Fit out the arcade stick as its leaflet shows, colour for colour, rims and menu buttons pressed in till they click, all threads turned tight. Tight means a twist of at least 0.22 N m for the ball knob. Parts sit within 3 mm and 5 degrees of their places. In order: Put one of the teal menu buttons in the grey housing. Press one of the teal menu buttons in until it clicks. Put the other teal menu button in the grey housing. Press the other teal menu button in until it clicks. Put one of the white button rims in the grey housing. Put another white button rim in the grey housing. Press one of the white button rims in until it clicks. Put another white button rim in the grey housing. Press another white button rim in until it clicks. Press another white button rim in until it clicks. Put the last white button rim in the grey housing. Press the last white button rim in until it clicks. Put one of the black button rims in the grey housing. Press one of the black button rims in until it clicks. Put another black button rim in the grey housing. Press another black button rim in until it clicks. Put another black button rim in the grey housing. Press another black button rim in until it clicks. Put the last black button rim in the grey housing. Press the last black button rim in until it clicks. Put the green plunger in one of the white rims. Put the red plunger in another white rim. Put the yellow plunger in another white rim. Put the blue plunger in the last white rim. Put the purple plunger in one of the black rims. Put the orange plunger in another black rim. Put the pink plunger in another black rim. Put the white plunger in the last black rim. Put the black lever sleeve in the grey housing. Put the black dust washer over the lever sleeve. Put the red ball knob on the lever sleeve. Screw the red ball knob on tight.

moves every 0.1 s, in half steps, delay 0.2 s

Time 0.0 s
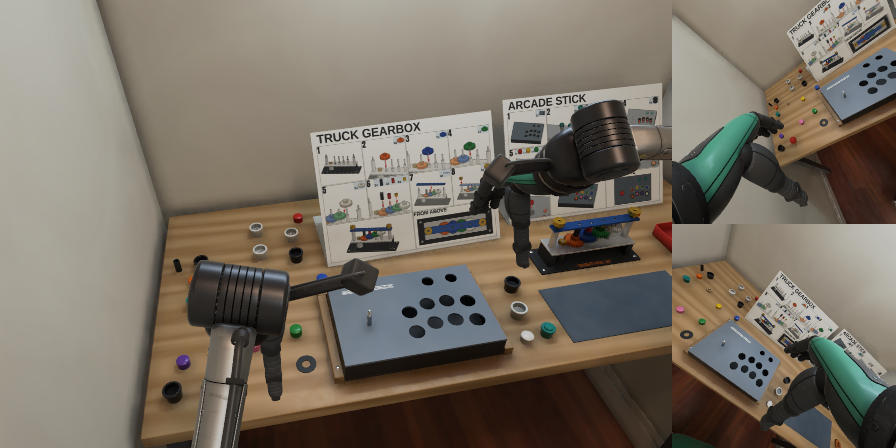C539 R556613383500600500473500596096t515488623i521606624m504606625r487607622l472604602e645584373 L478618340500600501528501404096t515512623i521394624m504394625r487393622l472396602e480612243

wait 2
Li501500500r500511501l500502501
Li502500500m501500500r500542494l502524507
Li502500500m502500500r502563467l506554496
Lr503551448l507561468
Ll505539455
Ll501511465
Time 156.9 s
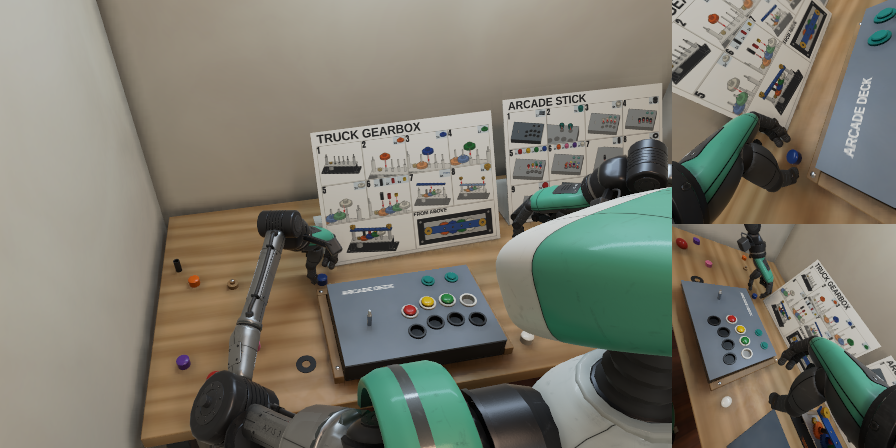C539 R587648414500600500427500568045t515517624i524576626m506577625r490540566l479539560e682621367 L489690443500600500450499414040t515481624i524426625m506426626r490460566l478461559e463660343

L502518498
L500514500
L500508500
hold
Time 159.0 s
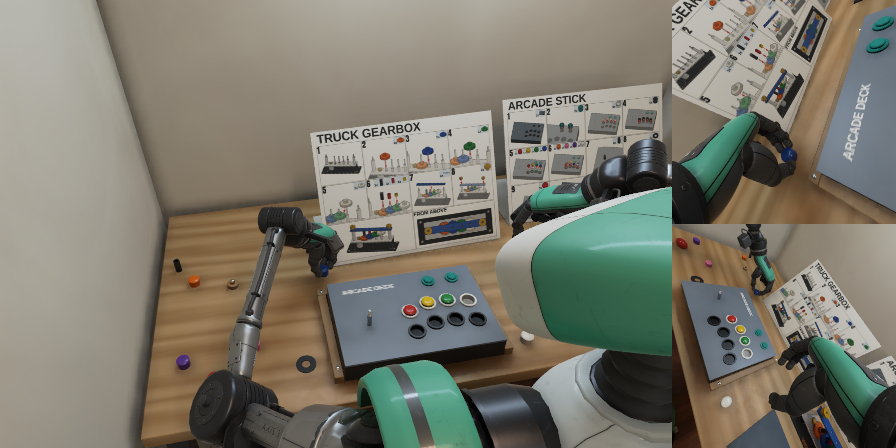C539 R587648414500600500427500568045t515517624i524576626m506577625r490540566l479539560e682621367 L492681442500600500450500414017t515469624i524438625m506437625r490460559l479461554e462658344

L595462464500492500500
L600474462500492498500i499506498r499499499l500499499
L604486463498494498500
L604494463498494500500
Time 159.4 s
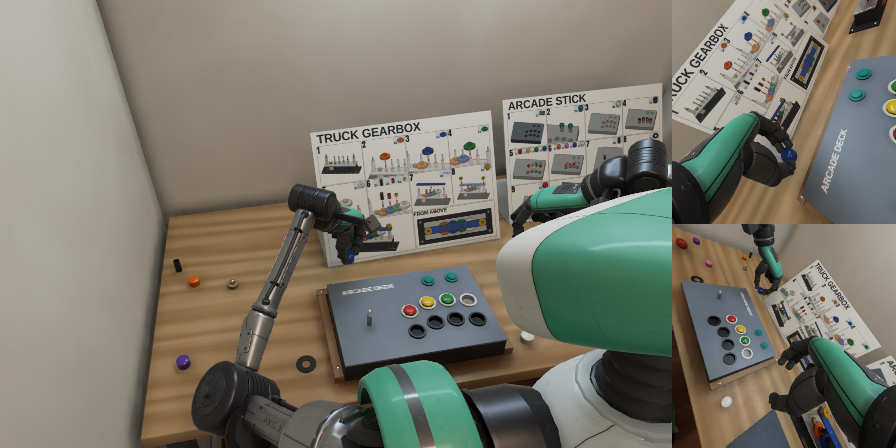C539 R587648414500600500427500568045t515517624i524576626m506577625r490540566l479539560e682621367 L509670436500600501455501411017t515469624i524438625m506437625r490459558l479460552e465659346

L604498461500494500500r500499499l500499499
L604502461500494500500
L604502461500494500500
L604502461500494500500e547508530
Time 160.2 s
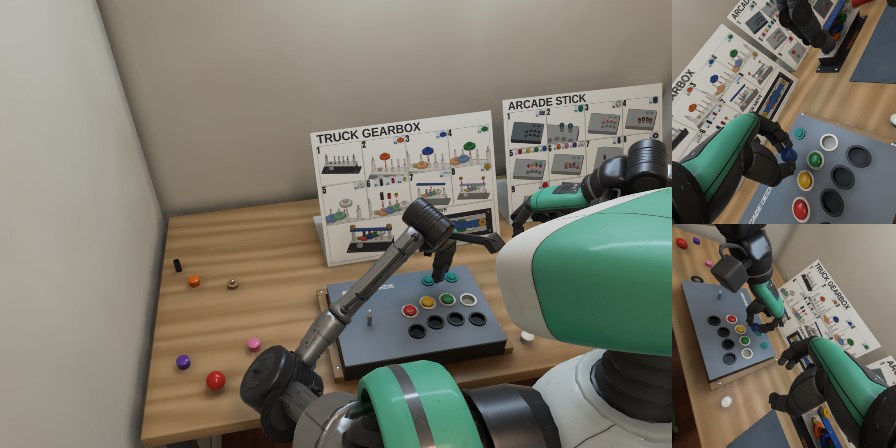C539 R587648414500600500427500568045t515517624i524576626m506577625r490540566l479539560e681621368 L552671420500600500463500407017t515470624i524438625m506437625r490458556l478458551e482664357

L526532489
L507524495
L498514500
hold
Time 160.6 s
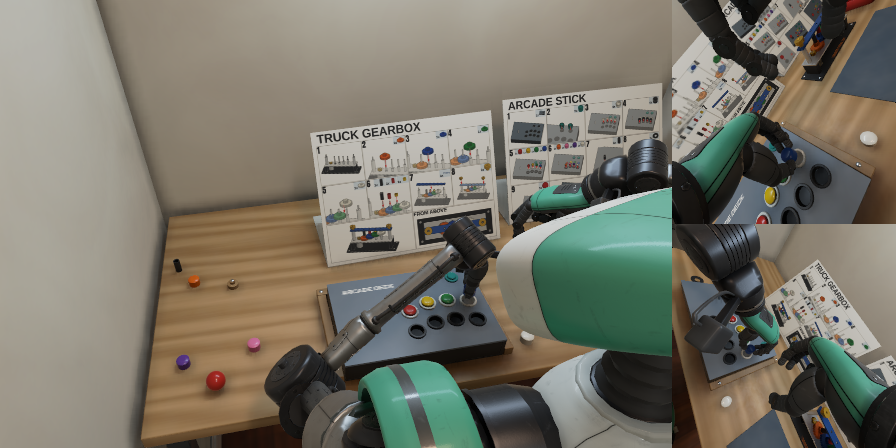C539 R587648414500600500427500568045t515517624i524576626m506577625r490540566l479539560e681621368 L562676416500600500466501406017t515470624i524438625m506437625r490458556l478458551e486667357

L500500500
hold
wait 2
Lt500489497r500499499
hold
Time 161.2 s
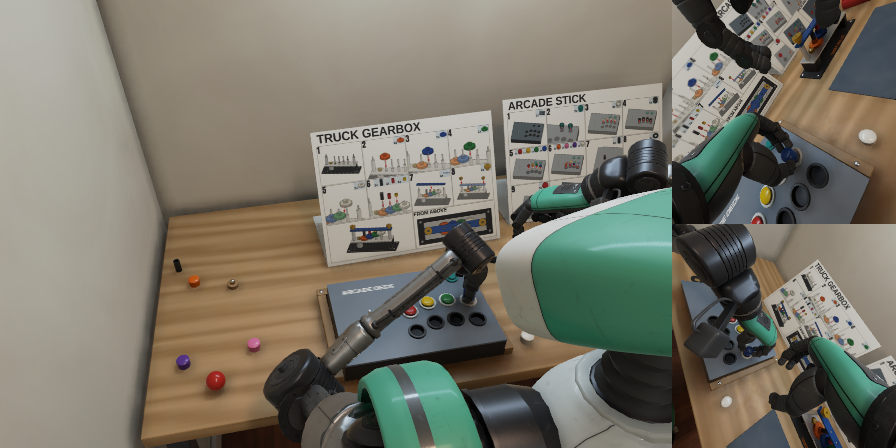C539 R587648414500600500427500568045t515517624i524576626m506577625r490540566l479539560e682621367 L561678416501600500466501406017t515470624i524438625m506437625r490458556l478458551e486667356

hold
L502502498
L502506498
L502508500
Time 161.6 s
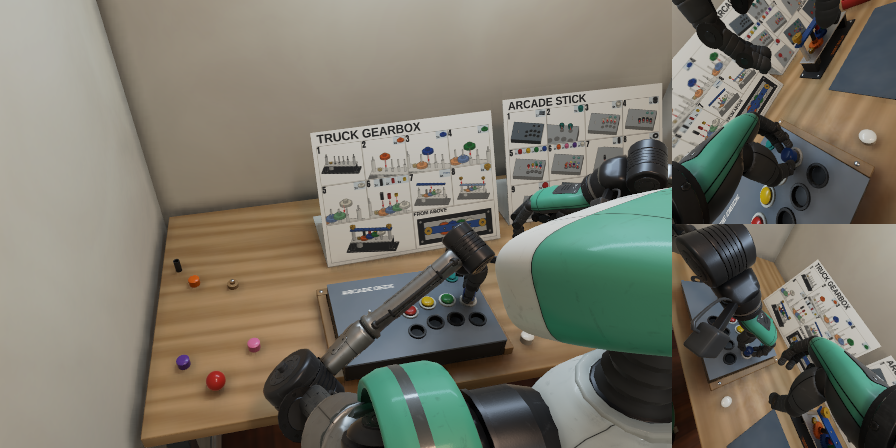C539 R587648414500600500427500568045t515517624i524576626m506577625r490540566l479539560e682621367 L562678416501600501466501406017t515469624i524438625m506437625r490457555l478458551e486667356

L500508502
L498506502
L498504502
L500506500
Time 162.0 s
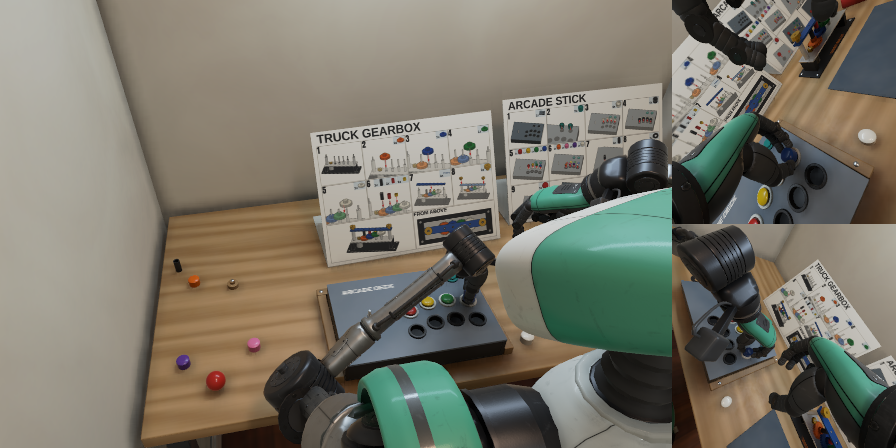C539 R587648414500600500427500568045t515517624i524576626m506577625r490540566l479539560e682621367 L562679417500600500466501406017t515470624i524438625m506437625r490457555l478458551e486668356

L500508500
L500506500
L500502500
hold
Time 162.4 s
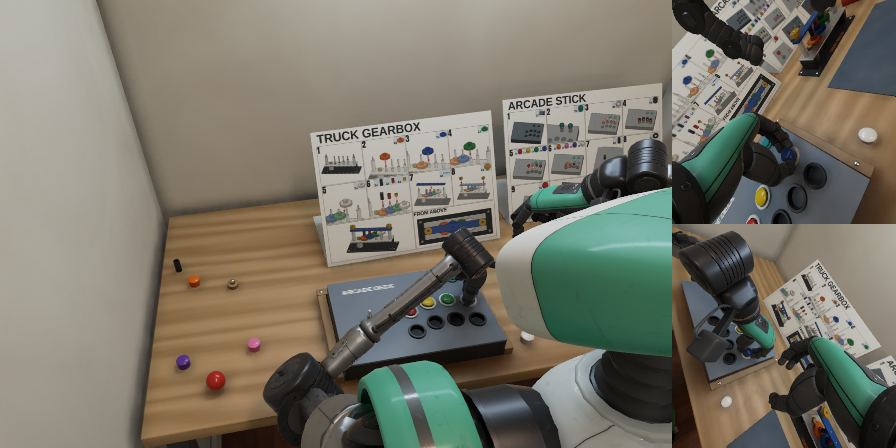C539 R587648414500600500427500568045t515517624i524576626m506577625r490540566l479539560e682621367 L562681417501600500466501406017t515470624i524438625m506437625r490457555l478458551e485668355

hold
Lt500494499i500503499m500503499
L500502500t500501500i500501500m500501500
Li500499500m500499500
Lt500501500i500498500m500498500
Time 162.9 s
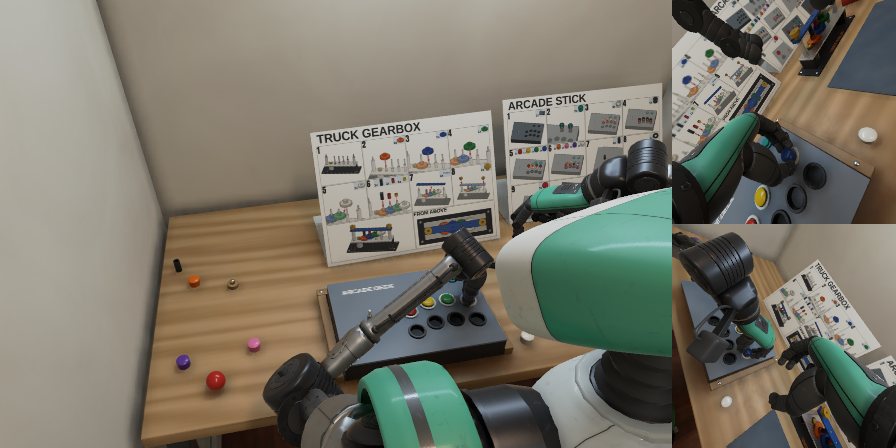C539 R587648414500600500427500568045t515517624i524576626m506577625r490540566l479539560e682621367 L562681417501600501466501406018t515471624i524438625m506438625r490457555l478458551e485668355

Lt500501500i500497500m500497500
L500498500t500502500i500497500m500496501
L496486499500498502500t500509500i500491500m500488501r500501504l500502503
L488472502500496502500i500491500m500486501l500501503
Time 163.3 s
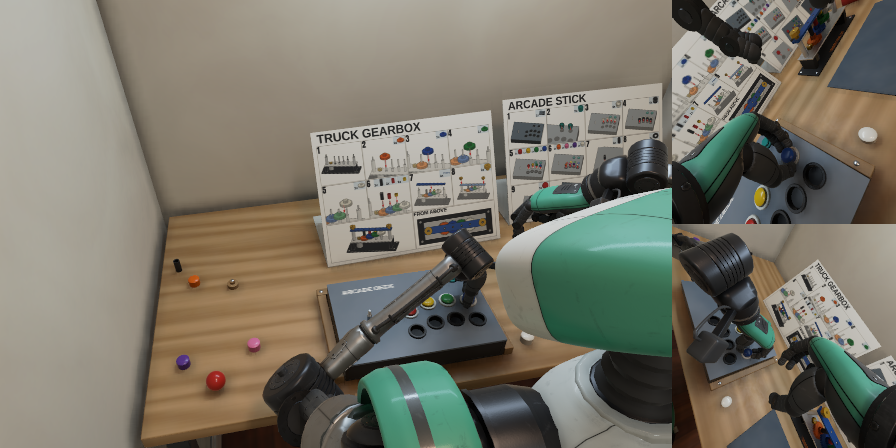C539 R587648414500600500427500568045t515517624i524576626m506577625r490540566l479539560e682621367 L562681417500600500466500406024t514474624i524435625m506435625r490457556l478458551e485668355

L461468507500486500500t500506500m500492500r500502507l501502506
L430476511500474500500m500499500r500501504l501500504
L403488514500470500500l500500503
L391494516500468500500r500500502l500500502
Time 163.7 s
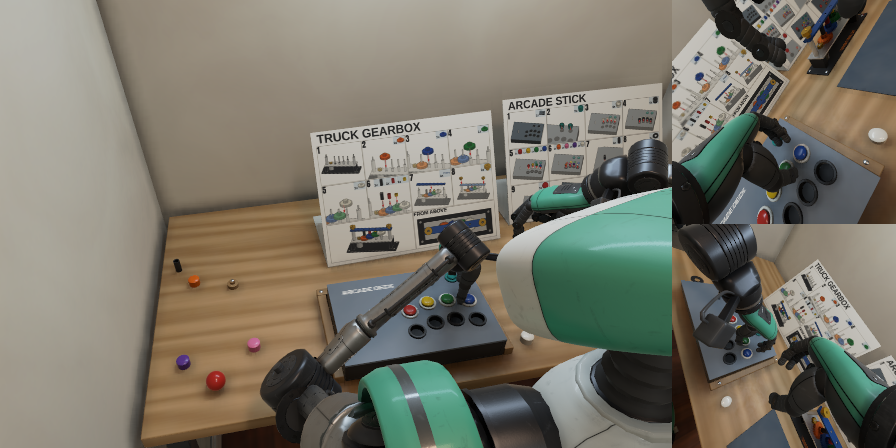C539 R587648414500600500427500568045t515517624i524576626m506577625r490540566l479539560e682621367 L551675418500600501478501402040t514481624i524426625m506425625r490459562l479460557e483667355

L387498518498466500500t501500500r500500502
L387500518498466500500r500500502e450488467
L387500518500466502500r500500502l500500501e452486466
L387500518500464502500e458486468
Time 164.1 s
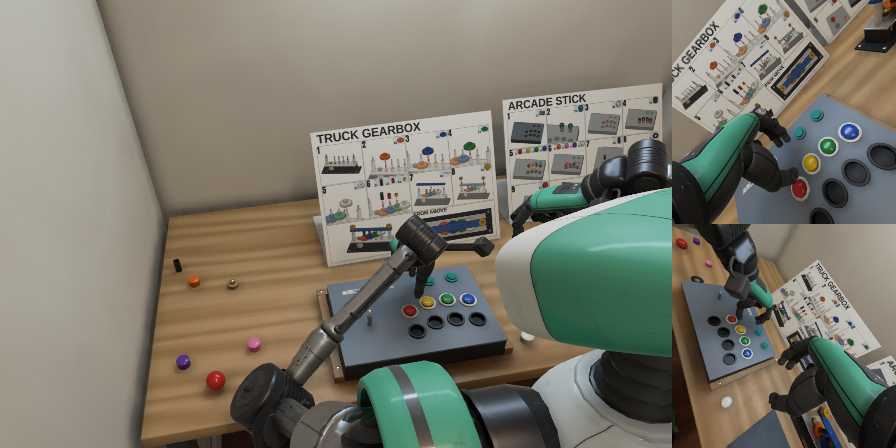C539 R587648414500600500427500568045t515517624i524576626m506577625r490540566l479539560e682621367 L528675422501600500502500400040t515481624i524426625m506426625r490459564l478460558e472666348

L387500518500464502500e464486469
L387500516500464502500l501501501e465488471
L385498514500462502500e467486472
L386500508500462500500
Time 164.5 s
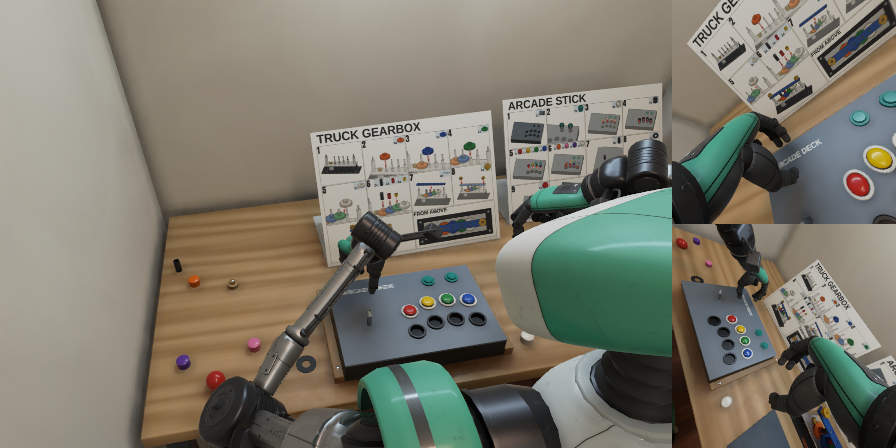C539 R587648414500600500427500568045t515517624i524576626m506577625r490540566l479539560e682621367 L504675425500600500528500404040t515481624i524426625m506426625r490459566l479461559e464663341

L387500502500462500500
L392500494500462502500
L399500487500460502500
L406500480500460502500
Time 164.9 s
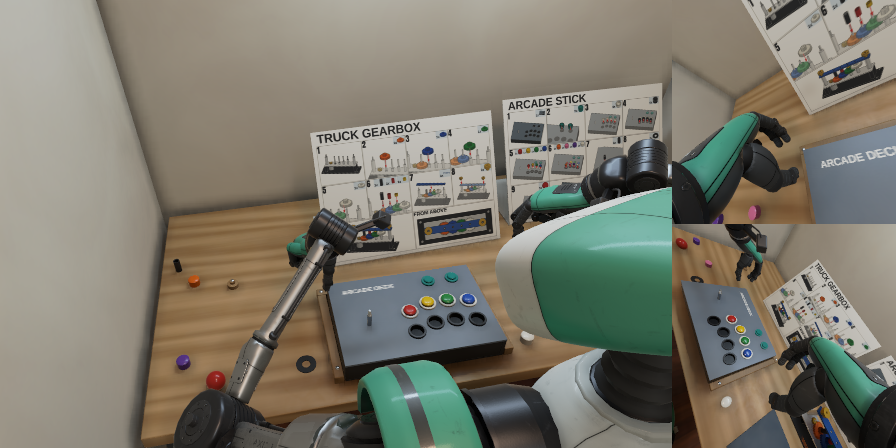C539 R587648414500600500427500568045t515517624i524576626m506577625r490540566l479539560e682621367 L481675425500600500553500415040t515481624i524426625m506426625r490459566l479461560e458660335

L413500475500462502500
L419498469500462502500
L424498464500462500500
L427498458500460500500e480484467
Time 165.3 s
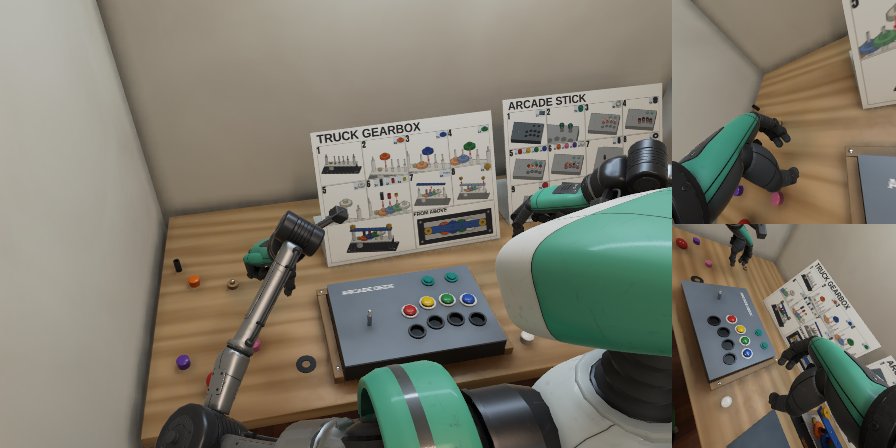C539 R587648414500600500427500568045t515517624i524576626m506577625r490540566l479539560e682621367 L463675419500600500574500433040t515481624i524426625m506426625r490459566l479461560e454658329

L429500453498460502500e478482465
L430500449498462502500
L426502444498462500500
L423502440500462500500
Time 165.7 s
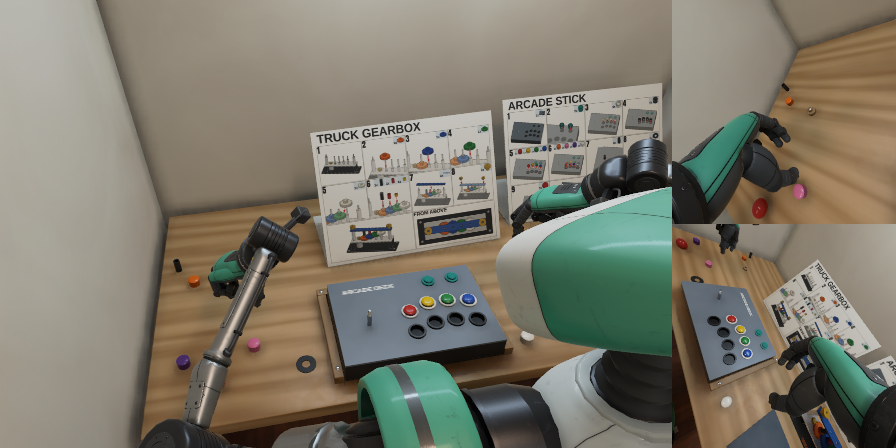C539 R587648414500600500427500568045t515517624i524576626m506577625r490540566l479539560e682621367 L448675409500600500590499457040t515481624i524426625m506426625r490459566l479461560e450655321

L423506438500462502500
L427512440498462502500
L438518450498460500500
L451526461500462500500
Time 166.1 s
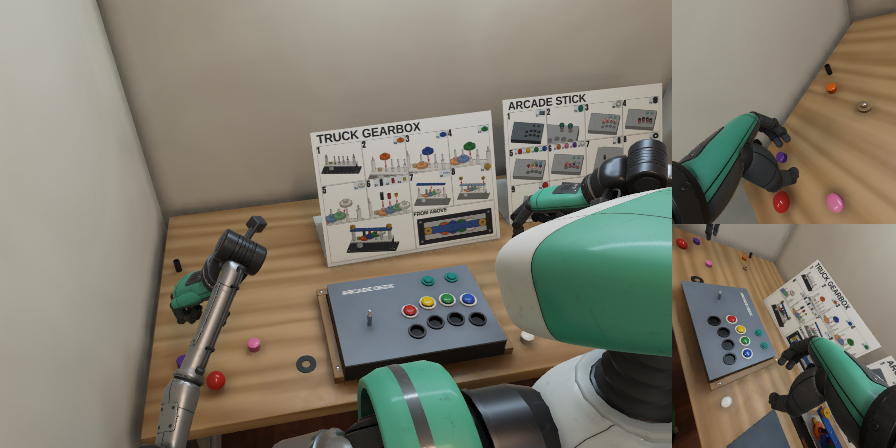C539 R587648413500600500427500568045t515517624i524576626m506577625r490540566l479539560e682621367 L434676398500600500598500479040t515481624i524426625m506426625r490459566l479461560e446651311

L465536471500474502500
L476542479498486502500
L487536488
L495526495500498500500
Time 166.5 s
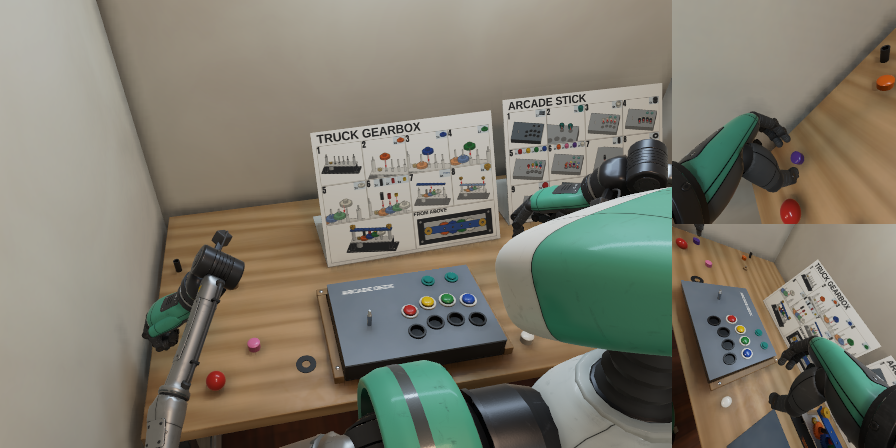C539 R587648414500600500427500568045t515517624i524576626m506577625r490540566l479539560e682621367 L426685391501600500600499500040t515481624i524426625m506426625r490459566l479461560e446652307

L500514500
hold
hold
hold
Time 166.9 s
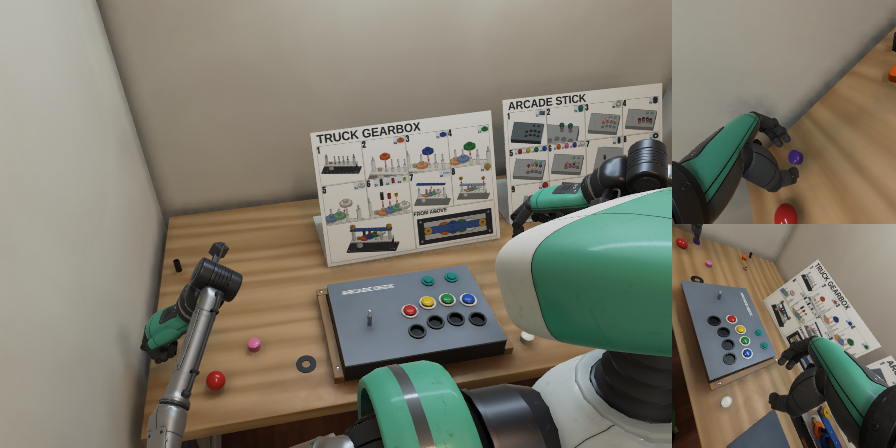C539 R587648414500600500427500568045t515517624i524576626m506577625r490540566l479539560e682621367 L426687391501600500600499500040t515481624i524426625m506426625r490459566l479461560e447653307

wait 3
L500510500
L500520498
L502528498
L502526500
L500520500
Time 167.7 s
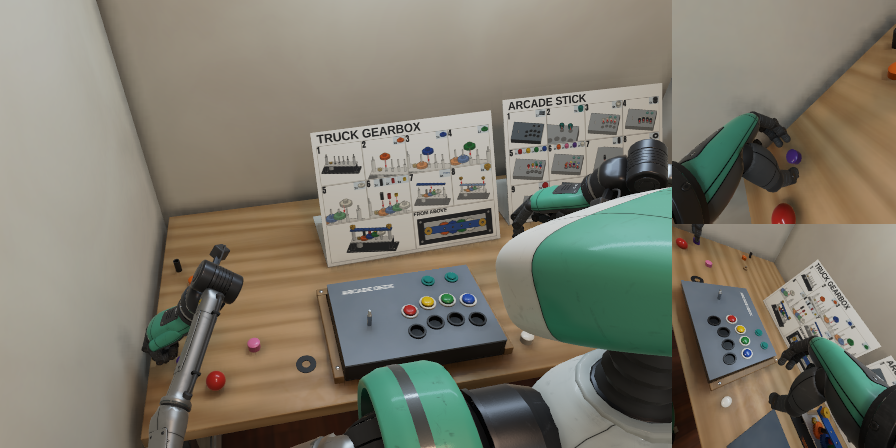C539 R587648414500600500427500568045t515517624i524576626m506577625r490540566l479539560e682621367 L426691391501600500600499500040t515481624i524426625m506426625r490459566l479461560e447654306

L500514500
hold
L500504500
hold
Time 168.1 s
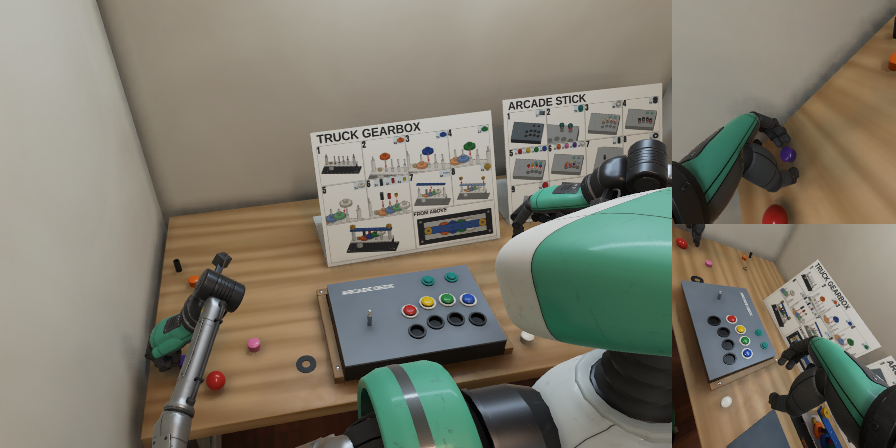C539 R587648414500600500427500568045t515517624i524576626m506577625r490540566l479539560e682621367 L426694391501600500600499500040t515481624i524426625m506426625r490459566l479461560e448655306

Li500499500
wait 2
L498494498t500494500i500505500m500506500e494490497
L498490498t500489500i500511500m500511500
L498490500t500488500i500511500m500512500
Lt500489500i500511500m500511500
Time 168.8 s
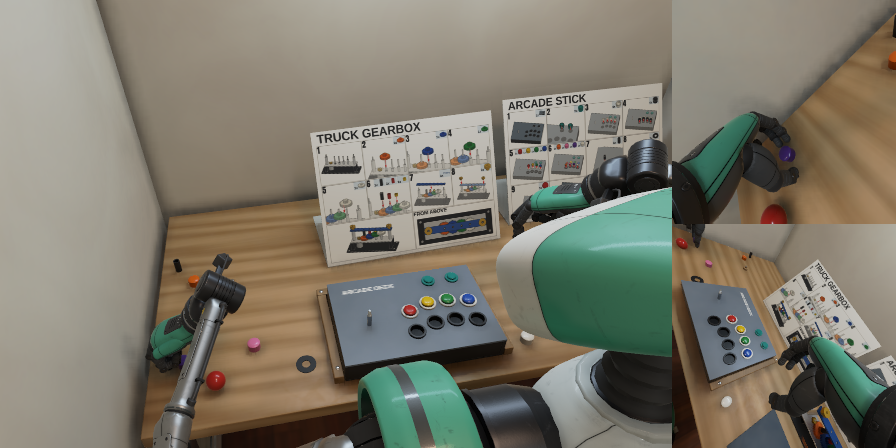C539 R587648414500600500427500568045t515517624i524576626m506577625r490540566l479539560e682621367 L426693391501600500600499500030t515476624i524431625m506431625r490459566l479461560e447654306

L500498500500500502500t500496500i500505500m500505500
Lt500498499i499500500m500501499
Lt501493497i499501499m500502498r500500499l500500498
Lt501487496i499504498m500505497r500500497
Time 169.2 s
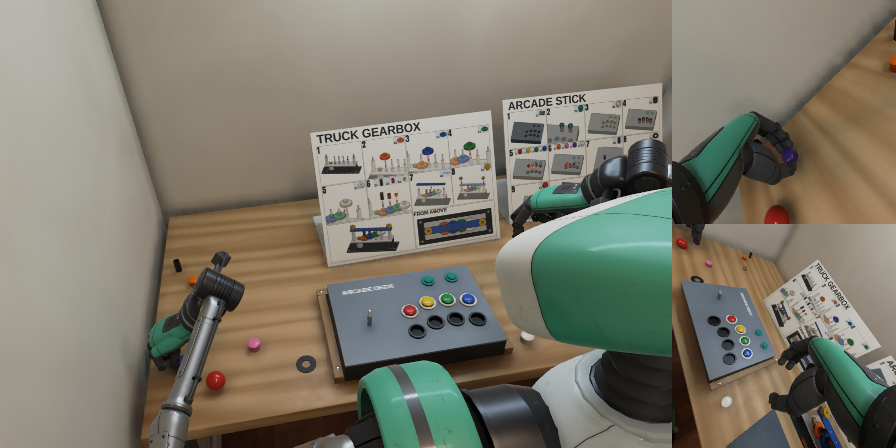C539 R587648414500600500427500568045t515517624i524576626m506577625r490540566l479539560e682621367 L426693391500600500600500500019t515471625i524438626m506438626r490459566l479461560e447654306

L500498500i499506498l501500497
L500492500t501488497i499507498m500507497r500500497
L502472500r500500497l501499497
L504448502
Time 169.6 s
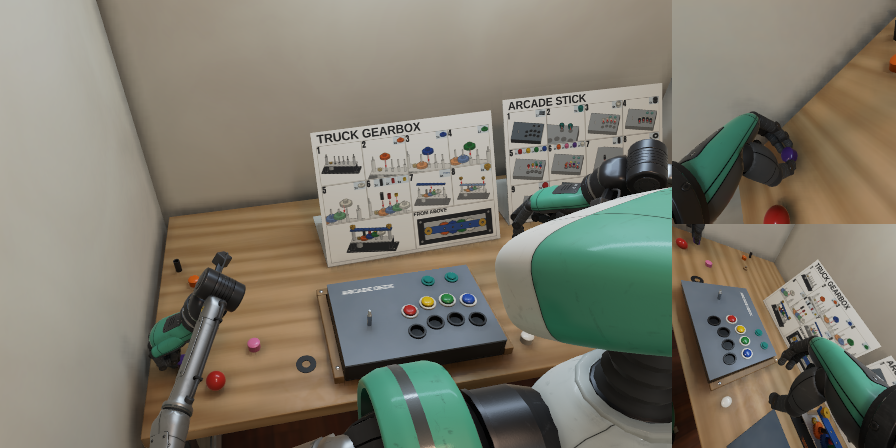C539 R587648414500600500427500568045t515517624i524576626m506577625r490540566l479539560e682621367 L426692391500600500600500500017t515469624i524437625m506438625r490459563l479461557e447654306

L513420512r500500497l500500498
L526408519500502500500r500500497l500500498
L537422527500516500500
L541446529500530498500r500499497l500499498
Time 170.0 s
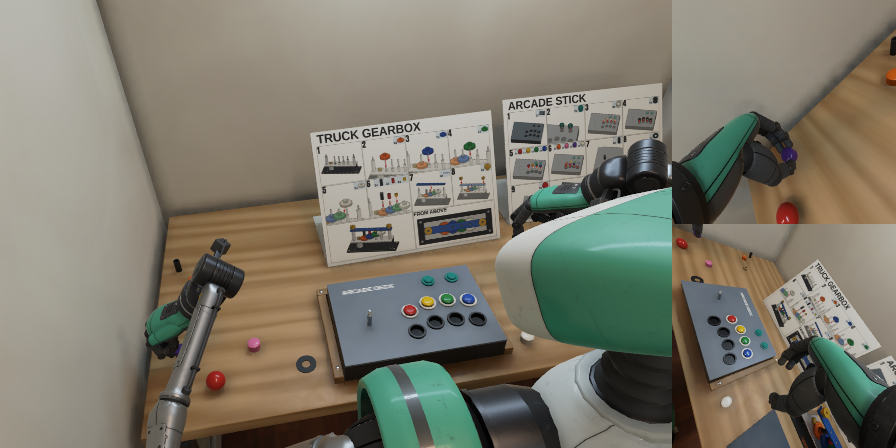C539 R587648414500600500427500568045t515517624i524576626m506577625r490540566l479539560e682621367 L428678393500600500600500500017t515470624i524438625m506438625r490460559l479460554e446652311

L546466534500538498500
L553474539500540500500
L561482544500540500500r499499499l500499499
L566488549500538500500
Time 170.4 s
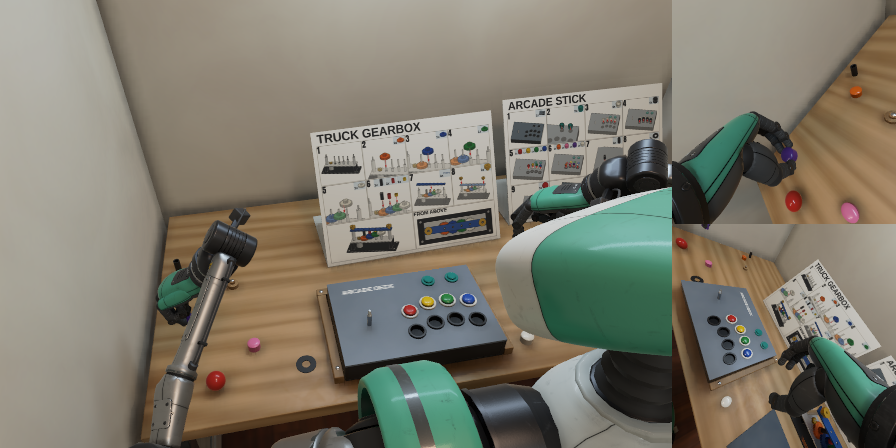C539 R587648413500600500427500568045t515517624i524576626m506577625r490540566l479539560e682621368 L438669400500600500597500475017t515470624i524438625m506438625r491459557l479459552e446651316

L570496549500538498500e512508534
L571498545502538498500
L570500539502540498500
L572500535500540498500
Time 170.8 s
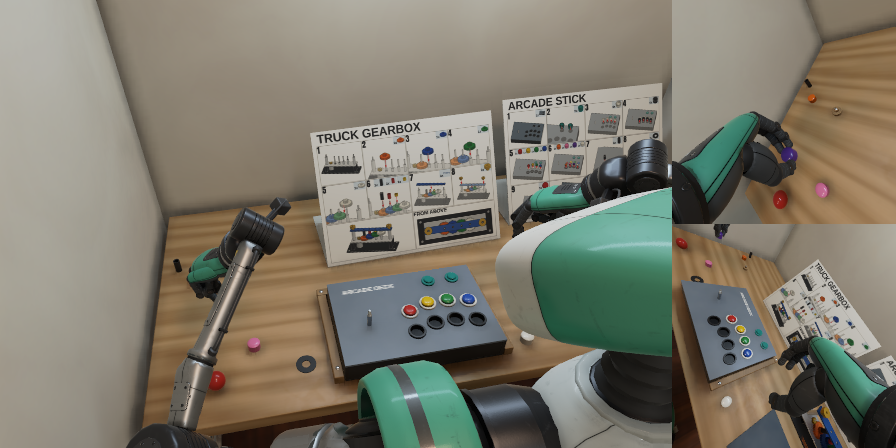C539 R587648414500600500427500568045t515517624i524576626m506577625r490540566l479539560e682621367 L450667409500600499588500453017t515470624i524438625m506438625r490458556l478458551e449653323

L575500530500538500500
L580500524502538500500
L591500516500538498500
L602498509500538498500
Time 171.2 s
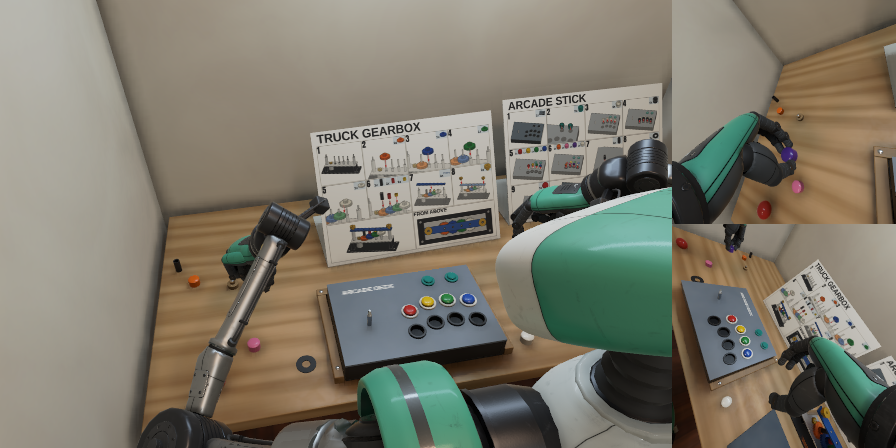C539 R587648414500600500427500568045t515517624i524576626m506577625r490540566l479539560e682621367 L468668417499600500569500428017t515470624i524438625m506438625r490458556l478458551e452656328

L609498502500538498500
L614500494500538498500e521512529
L615498486500536500500
L613500480500534500500
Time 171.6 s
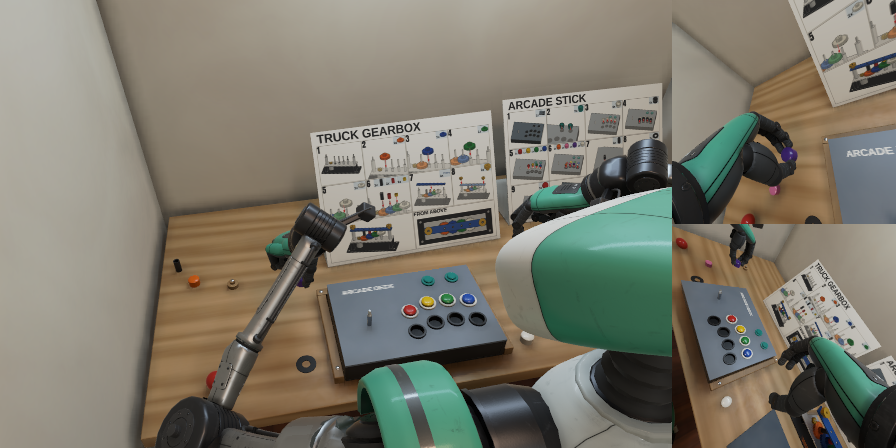C539 R587648414500600500427500568045t515517624i524576626m506577625r490540566l479539560e682621367 L490667418500600500547500412017t515470624i524438625m506438625r490458556l478458551e456659334

L612498476500534498500
L612500476500534498500
L612498476500532498500
L612498476500532498500
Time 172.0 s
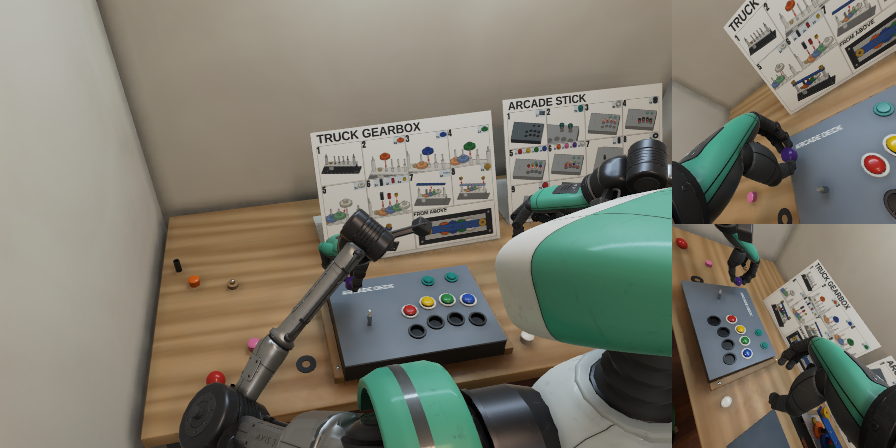C539 R587648414500600500427500568045t515517624i524576626m506577625r490540566l479539560e681621368 L513668413499600500523500403017t515470624i524438625m506438625r490458556l478458551e463662341

L612500474500530498500
L610504476500530500500
L608510476500530500500e546506534
L600520476500532498500
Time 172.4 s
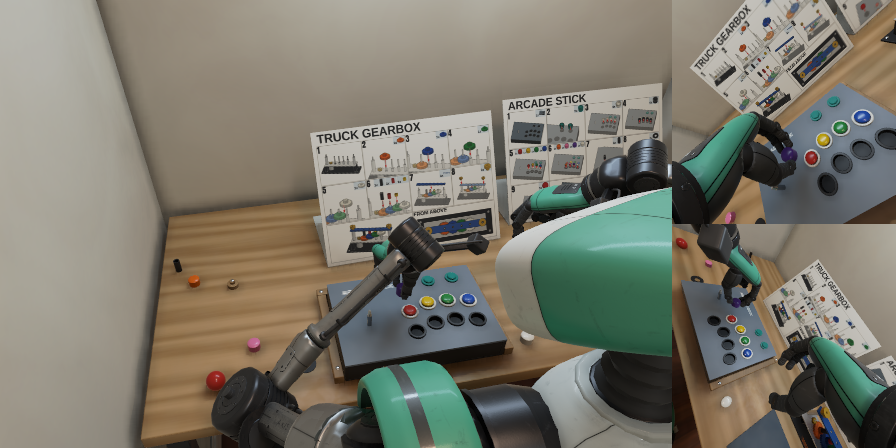C539 R587648414500600500427500568045t515517624i524576626m506577625r490540566l479539560e681621368 L534668409500600500504500400017t515470624i524438625m506438625r490458556l478458551e473665350

L575532483500526498500
L546540490498516498500
L519536494
L504526497500502498500
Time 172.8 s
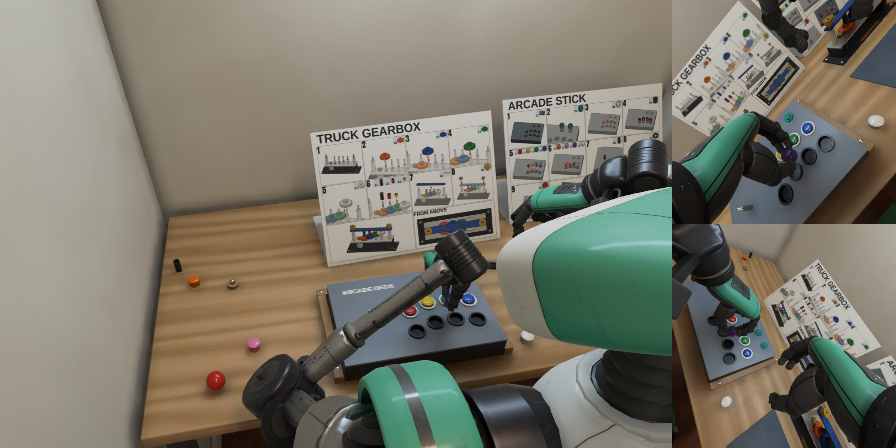C539 R587648414500600500427500568045t515517624i524576626m506577625r490540566l479539560e682621367 L552673405499600500484500401017t515470624i524438625m506438625r490458556l478458551e480667352

L500514498
hold
hold
hold
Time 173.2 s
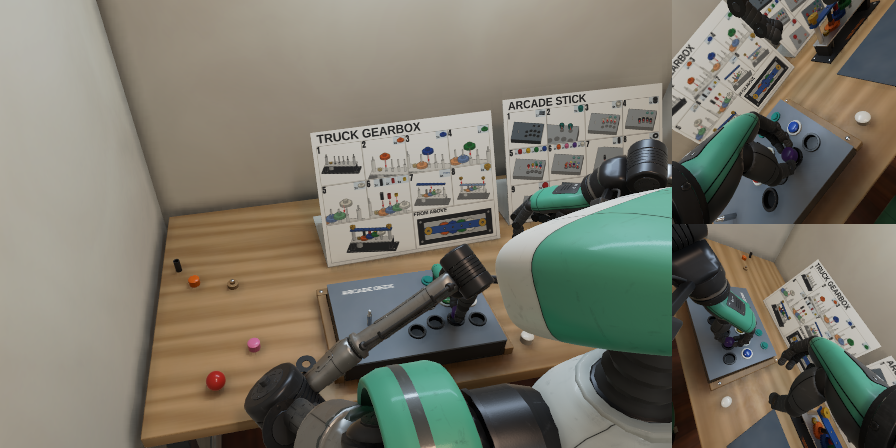C539 R587648414500600500427500568045t515517624i524576626m506577625r490540566l479539560e682621367 L554677405500600500483500402016t515470624i524438625m506439625r490458556l478458551e479668351

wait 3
L498502502m500505499r500499499
L498506504
L498508504
L500508502
L500506502
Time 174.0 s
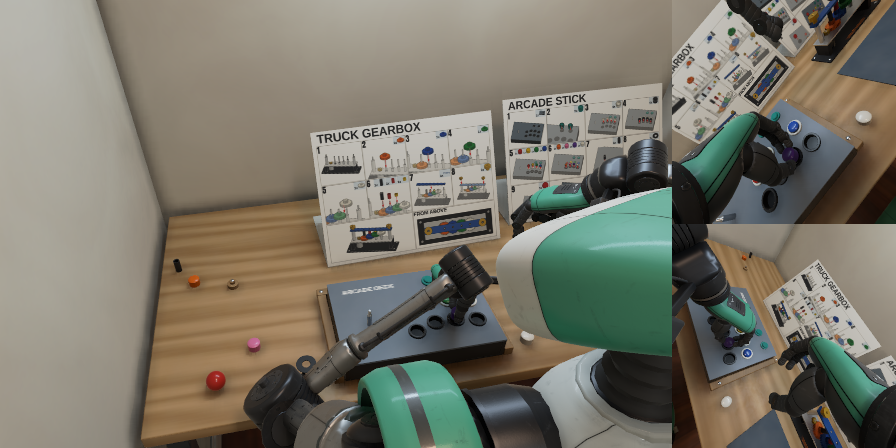C539 R587648414500600500427500568045t515517624i524576626m506577625r490540566l479539560e682621367 L553678405500600500483500401016t515470624i524438625m506438626r490457556l478458551e479669350

L498506502
L498508500
L500510500
L500508500
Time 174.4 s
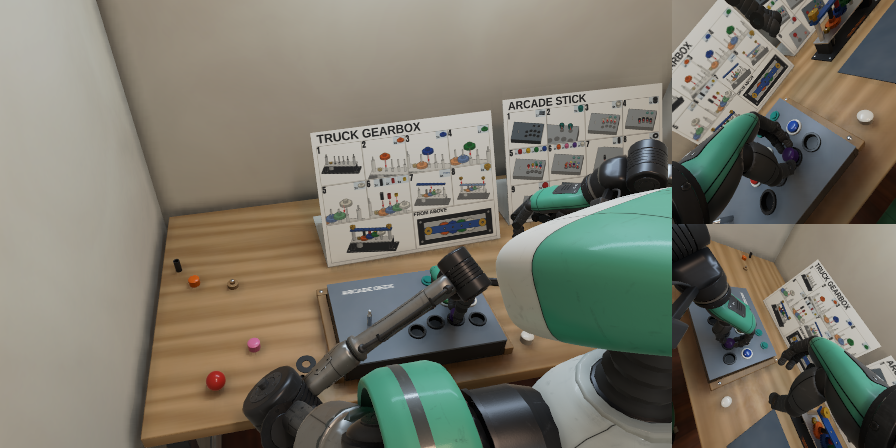C539 R587648414500600500427500568045t515517624i524576626m506577625r490540566l479539560e682621367 L553680405500600500483500401016t516470624i524438625m506439626r490457556l478458551e478669349

hold
hold
L500502500t500494498i499503499m500503499
L500504500t500501500i500501500m500501500
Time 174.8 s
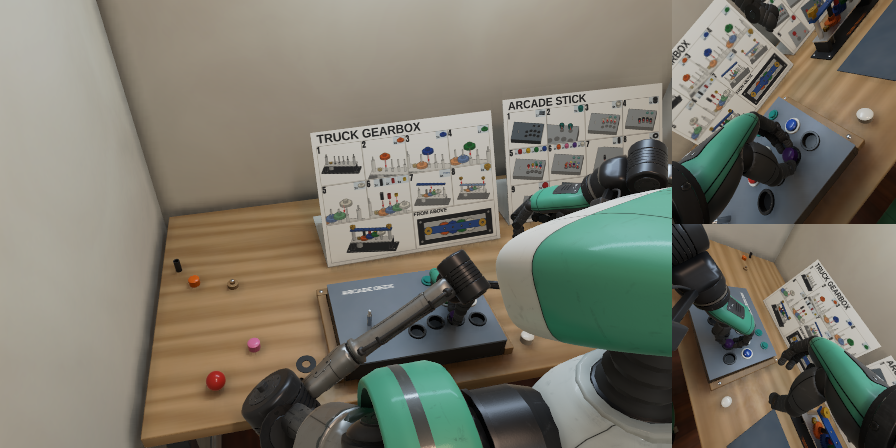C539 R587648414500600500427500568045t515517624i524576626m506577625r490540566l479539560e682621367 L553681406500600500483500401017t516470624i524438625m506439625r490457556l478458551e478669349

Li500499500m500499500
Lt500501500i500498500m500498500
Lt500501500i500497500m500496501
L498498500t500502500i500497500m500495501
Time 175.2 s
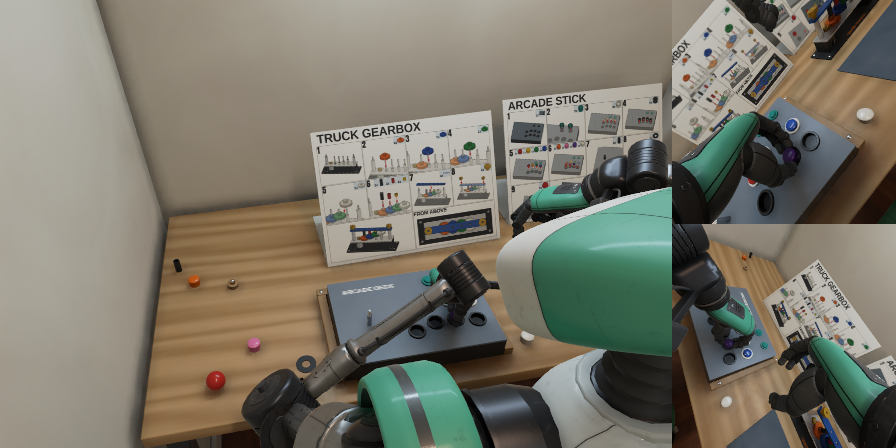C539 R587648414500600500427500568045t515517624i524576626m506577625r490540566l479539560e682621367 L553681406500600500483500401020t515473624i524436625m506439625r490457556l478458551e478669349

L496478501t500508500i500492500m500487501r500500503l500500502
L487456504t500508500i500491500m500484501r500501503l500501503
L460446513500496500500t500506500m500491500r500502507l501503504
L427450521500494502500m500498500r500501504l501502505
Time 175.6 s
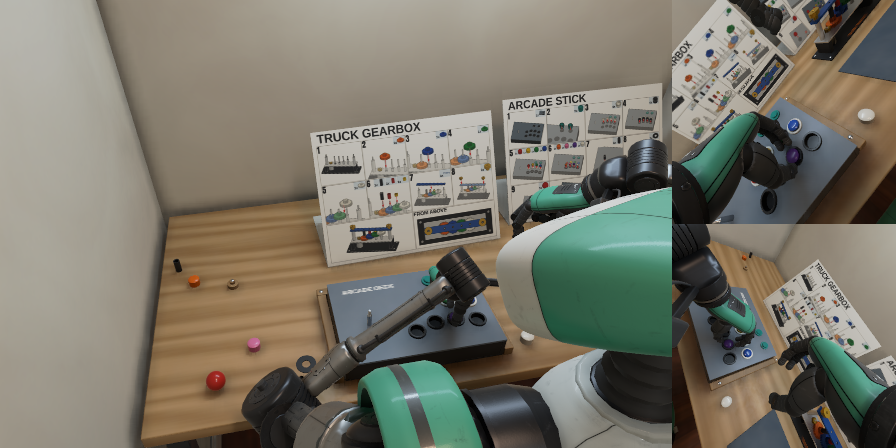C539 R587648414500600500427500568045t515517624i524576626m506577625r490540566l479539560e682621367 L551675406500600500483500401039t515480625i524428625m506425626r490458558l478459553e478668350

L402468528500492502500l500500503
L391488530500492500500r500500502l500500503
L387504532500492500500i499500500r500500502
L387508534500492500500r500500502
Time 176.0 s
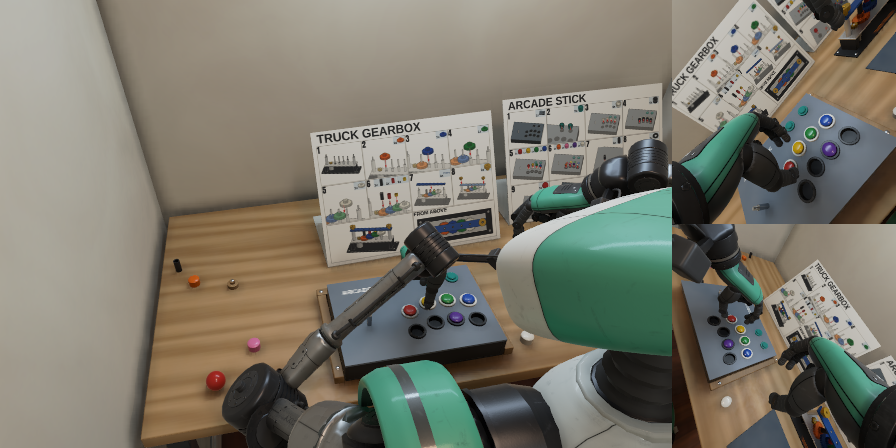C539 R587648414500600500427500568045t515517624i524576626m506577625r490540566l479539560e682621367 L534670411500600500488500401041t515481625i524426625m506425626r490459562l478460557e469664346

L389514534500492500500r500500502l501500501e446478449
L389516532500492500500
L387516532500492500500
L387516532500492500500r500501501
